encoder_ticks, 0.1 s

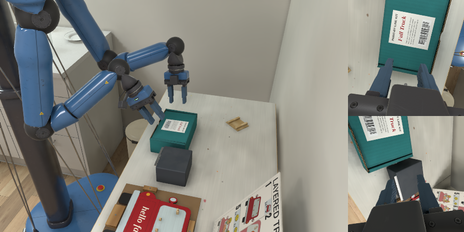R joints -20 -19 139 -24 -94 -53, 394 -196 185, 52 -24 -82, 75 -34 57, 40. L joints -25 20 95 14 -108 -86, 504 -37 151, 1 -26 -96, -90 42 -12, 46. Torso joints 728. Base. Camera 307 -1108 853, 13 80 -59, 99 -17 0
1818,1836,3635,1777,978,1448,40,1768,2281,3125,2212,823,1069,46,728,0,0,2048

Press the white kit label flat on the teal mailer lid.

1819,1836,3635,1777,979,1448,40,1825,2305,3119,2221,791,1021,52,728,0,0,2048
